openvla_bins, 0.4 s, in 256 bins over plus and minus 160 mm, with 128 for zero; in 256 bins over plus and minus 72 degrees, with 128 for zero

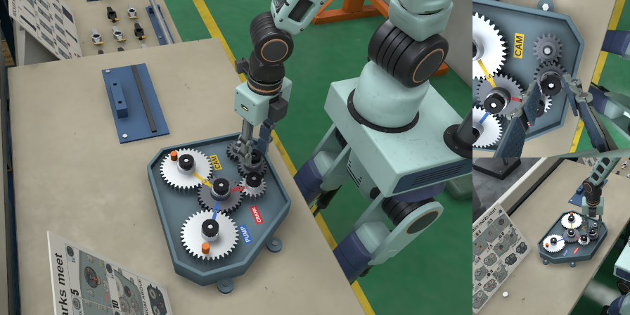R 39 -16 980, -7 65 76, 71 -50 49, 40. Base. Camera 828, 7 -65 -75

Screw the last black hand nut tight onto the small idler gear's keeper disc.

128 128 128 128 128 128 32 128 128 128
